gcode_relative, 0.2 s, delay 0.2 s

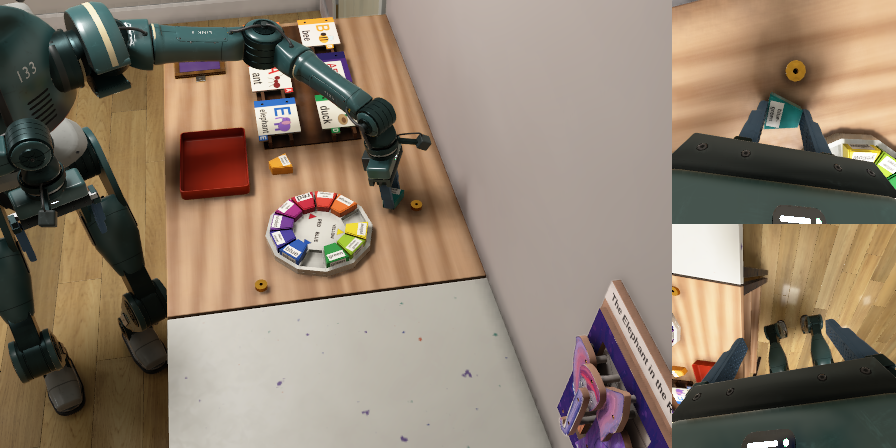R 417 2 227, 0 0 -100, 0 -100 0, 110. L 455 651 24, 14 14 -98, 67 -74 -1, 45. Base. Camera 1372 -56 1173, -58 36 -73, 53 85 0

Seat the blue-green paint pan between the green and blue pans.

T2 G91 G1 X0.5 Y-1.0 Z16.5 A-0.1 B0.0 C1.0 S40.7
